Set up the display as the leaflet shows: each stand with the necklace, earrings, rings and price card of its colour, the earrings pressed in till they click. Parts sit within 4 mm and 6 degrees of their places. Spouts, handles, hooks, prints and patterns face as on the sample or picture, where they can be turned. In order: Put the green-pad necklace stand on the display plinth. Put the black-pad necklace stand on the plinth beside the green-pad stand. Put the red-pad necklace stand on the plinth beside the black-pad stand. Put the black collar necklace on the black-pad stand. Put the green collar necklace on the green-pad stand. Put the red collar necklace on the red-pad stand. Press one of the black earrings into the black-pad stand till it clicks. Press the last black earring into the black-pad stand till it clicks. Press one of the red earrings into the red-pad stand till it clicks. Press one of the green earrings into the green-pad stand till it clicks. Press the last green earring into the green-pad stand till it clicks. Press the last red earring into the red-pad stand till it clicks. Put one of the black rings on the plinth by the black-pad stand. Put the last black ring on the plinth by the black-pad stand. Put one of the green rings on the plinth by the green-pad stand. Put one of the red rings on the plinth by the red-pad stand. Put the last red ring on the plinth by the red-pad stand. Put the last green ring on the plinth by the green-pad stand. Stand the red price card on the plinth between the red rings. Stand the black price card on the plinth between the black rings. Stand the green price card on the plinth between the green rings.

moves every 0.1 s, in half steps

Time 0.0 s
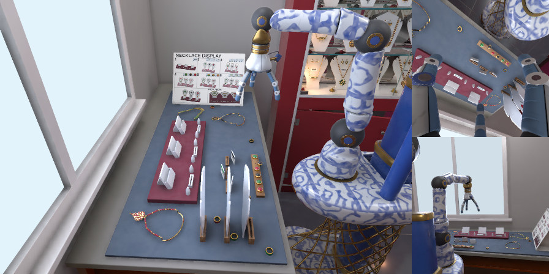C534 R545605479500600500503500400142t500418647i571541647m429541647e623551456

hold
R500494500
R500482500e500482500
R500466500e500464500
R500452500e500456500
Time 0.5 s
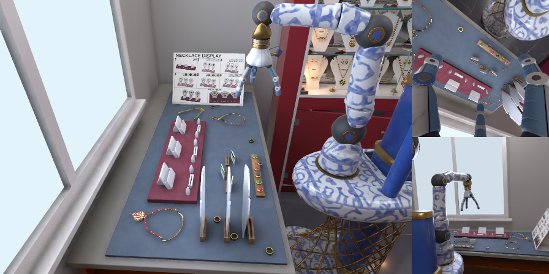C534 R545599479500600500503500400142t500418647i571541647m429541647e623547456

R500448500e498458501
R500454500e498458501
R500458500e500458500
R500460500e500458500
R500468500e502458499
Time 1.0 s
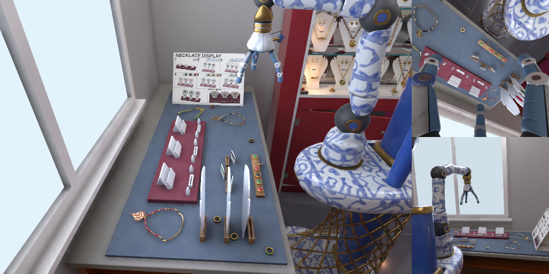C534 R545587479500600500503500400142t500418647i571541647m429541647e623536456

Re502472499
hold
hold
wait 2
R500498500
E496498
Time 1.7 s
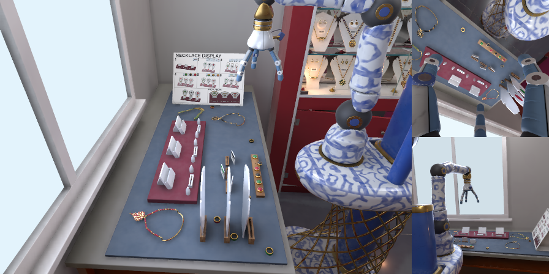C534 R545586479500600500503500400142t500418647i571541647m429541647e623532456

E491495
E491495
hold
hold
hold
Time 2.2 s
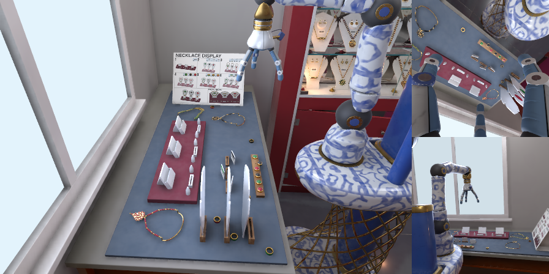C534 R545586479500600500503500400142t500418647i571541647m429541647e623532456

hold
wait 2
R496506482500504500500t500501500i499500500m501500500
R493512460500508500500t500507500i494497500m506497500
R487518437500512500500t500512500i490494500m510494500
R484524421500516500500t500511500i491494500m509494500
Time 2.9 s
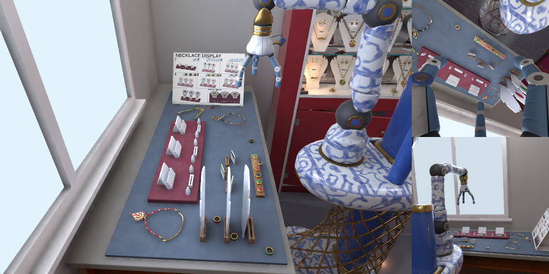C534 R543589469500600500496500400128t500428647i562536647m438536647e623532455

R482530409500518500500t500508499i491495499m509495499
R482530405500518500500t500506500i491495500m509495500
R482530405498518501500t500505500i490495500m510495500
R480530405498518501500t500506500i490494500m510494500
R481530407498518501500t500507500i490494500m510494500
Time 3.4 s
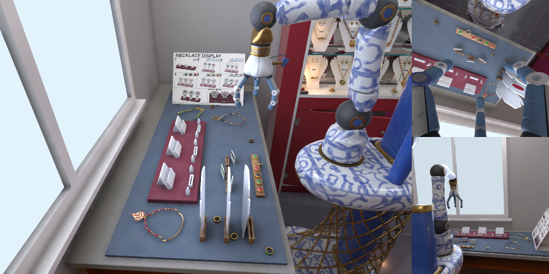C534 R538598443500600501478501402099t500438647i548528647m452528647e620533454

R480530405498518501500t500508500i490494500m510494500
R480530405498518501500t500508500i490494500m510494500
R483530407500518500500t500508500i490494500m510494500
R483530407498518501500t500508500i490494500m510494500
R480528405499518503500t500509500i489494500m511494500
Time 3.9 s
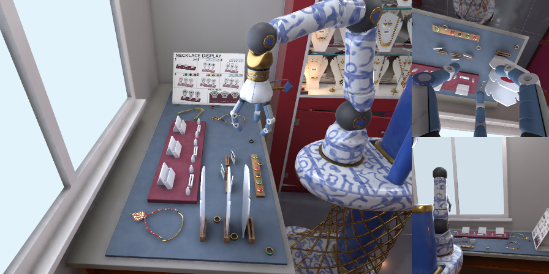C534 R533606417500600501462501407067t500451647i533519647m467519647e608535451

R480530405499518503500t500512500i489494500m511494500
R481530407498518501500t500512500i489494500m511494500
R482528411498518501500t500512500i490494500m510494500
R483526419498516501500t500512500i495497500m505497500
R487520437498514501500t500512500i497498500m503498500
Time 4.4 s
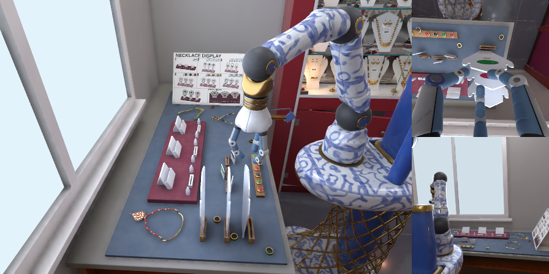C534 R528614393500600500448500415034t500471647i520512647m480512647e593540444

R492514458500510500500t500503499i495497498m505497498
R497506480t500511495i483490491m517490491
Rt500505500i500499500m500499500
Rt500507498i494497497m506497497
Rt500496502i508505504m492505504
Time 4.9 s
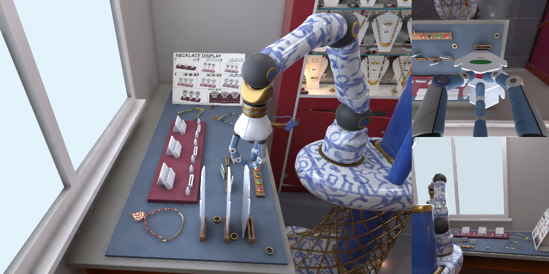C534 R528615389500600500445501417014t500481644i511507644m489507644e590542441

R500502500t500499500i503502501m497502501
R503514501t500499502i507504503m493504503
R505528502498500501500
R503534503
R501534502i501500500
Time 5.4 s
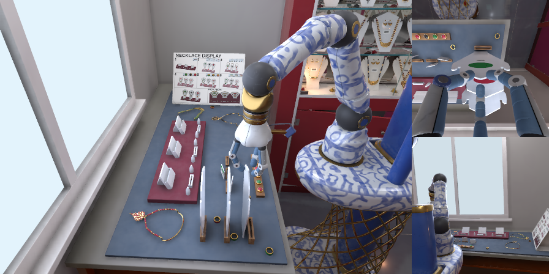C534 R529621389500600500445500417026t500479647i518511647m482511647e590542441

R500532500
R500526500
R500514500
R501504502
hold
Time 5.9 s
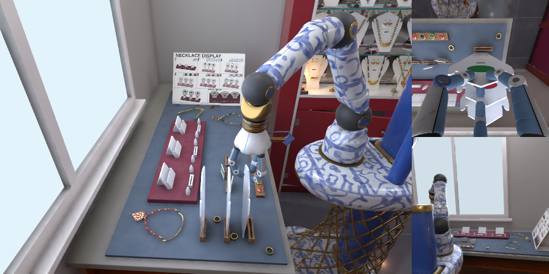C534 R528626389500600500445500417026t500479647i518510646m482511647e589543441

hold
Rt500503500i498499500m503498500
Rt500505500i496498500m504497500
Rt500505500m505497500
R500500500t500505500i496498500m505497500
Rt500505500i496498500m505497500
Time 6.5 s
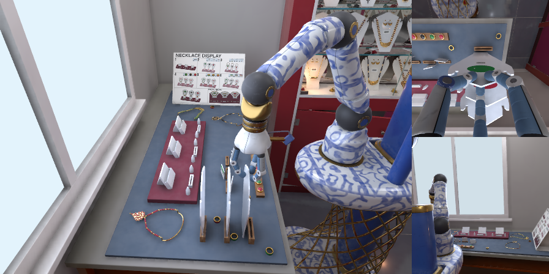C534 R528626389500600499445500417016t500485647i514508646m486508647e589543441

Rt500505500i496498500m505497500
Rt500505500i496498500m505497500
Rt500501500i496498500m501499499
Ri495497500
Ri495497500
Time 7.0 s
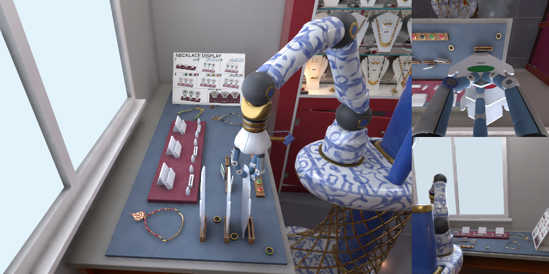C534 R528626389500600499445500417007t500489647i510505647m489506647e589543441

Ri494497499
Rt500503499i496498498m504498498
Rt500508496i492496494m510495495
Rt500512494i487493491m515492491
Rt500511494i486493490m516491490
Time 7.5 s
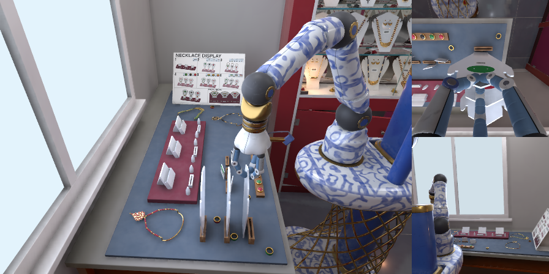C534 R528626389500600499445500417002t500492646i506503646m490505646e589543441

hold
hold
R500484500
R500468500
R500450500
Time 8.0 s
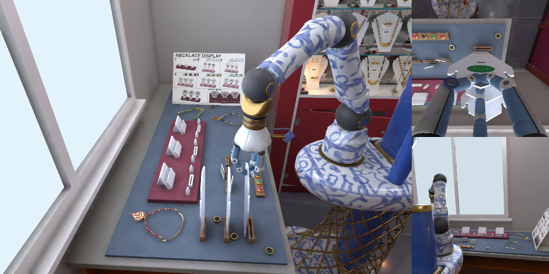C534 R528623389500600499445500417001t500492646i505502645m490505646e590542441

R503438501
R506428506
R512426517501498502500
R523452547501498504500
R531482578501496508500
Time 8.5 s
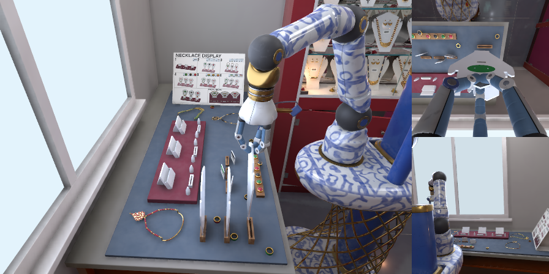C534 R531606394498600500446499416001t500492646i505502645m490505646e597539444

R525496597501496508500
R514498603501496508500
R497500602501494508500
R483500599501494508500
R458498586502496506500
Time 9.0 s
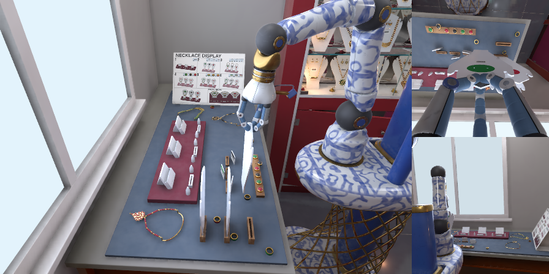C534 R532606421490599499450494414001t500492645i505502645m490505646e614533451

R432498572502498506500
R412500551
R403500533501500504500
R404500522
R411498518
